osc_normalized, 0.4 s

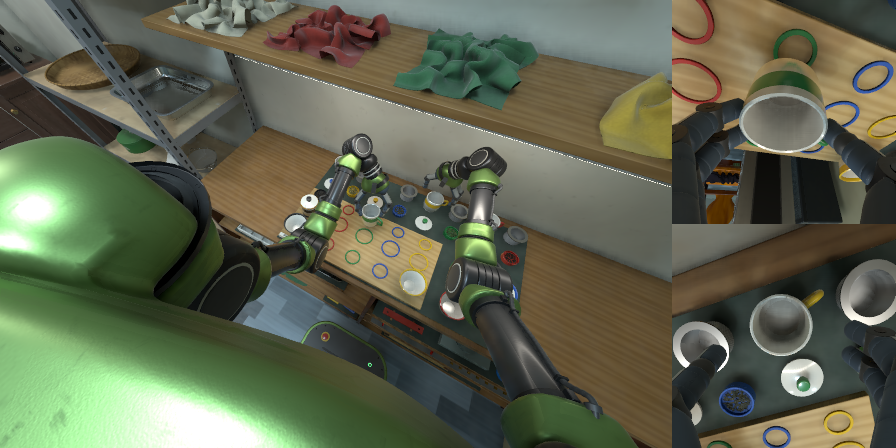R 755 -47 957, 16 -4 -99, -22 -97 0, 98, tips 0 -58 145, 12 57 147, -12 57 147. L 551 142 957, -33 -15 -93, 25 -97 7, 58, tips 0 38 145, 12 -39 147, -12 -35 147. Base. Camera 96 34 1630, 45 25 -86, 49 -87 0

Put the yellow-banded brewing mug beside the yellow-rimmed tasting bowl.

[0.030, 0.000, -0.013, 0.000, 0.000, 0.000, -0.56, 0.000, 0.000, 0.000, 0.000, 0.000, 0.000, 0.000, 0.000, 0.000, -0.205, -0.017, -0.121, 0.014, 0.110, 0.386, 0.33, 0.000, 0.000, 0.000, 0.000, 0.000, 0.000, 0.000, 0.000, 0.000, 0.000, 0.000, 0.000]
